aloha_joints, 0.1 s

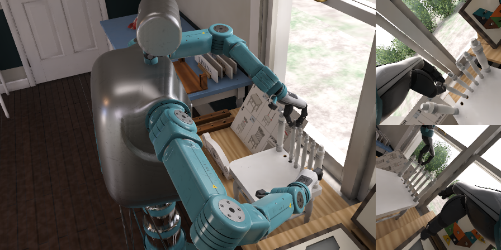R joints 57 90 -84 123 44 -2 28, 416 -300 363, 34 25 -91, 73 54 42, 96, tips 15 -12 123, 21 106 124, 4 106 125. L joints 91 15 -98 96 46 -75 84, 525 -2 386, 5 2 -100, -99 11 -5, 6, tips 15 -35 124, 23 -55 125, 7 -58 125. Torso joints 381. Base. Camera -70 -994 1216, 16 79 -59, 97 -25 -7
[1.592, 0.256, -1.718, 1.673, 0.796, -1.303, 1.460, 0.07, 0.015, -0.035, 0.124, 0.023, -0.055, 0.125, 0.007, -0.058, 0.125, 0.990, 1.578, -1.473, 2.148, 0.760, -0.030, 0.493, 1.00, 0.015, -0.012, 0.123, 0.021, 0.106, 0.124, 0.004, 0.106, 0.125, 0.381, 0.000, 0.000, 0.000]

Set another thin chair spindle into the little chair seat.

[1.582, 0.255, -1.723, 1.670, 0.785, -1.298, 1.464, 0.00, 0.015, -0.052, 0.118, 0.021, -0.045, 0.121, 0.006, -0.048, 0.120, 0.990, 1.578, -1.473, 2.148, 0.759, -0.030, 0.493, 1.00, 0.015, -0.012, 0.123, 0.021, 0.106, 0.124, 0.004, 0.106, 0.125, 0.381, 0.000, 0.000, 0.000]
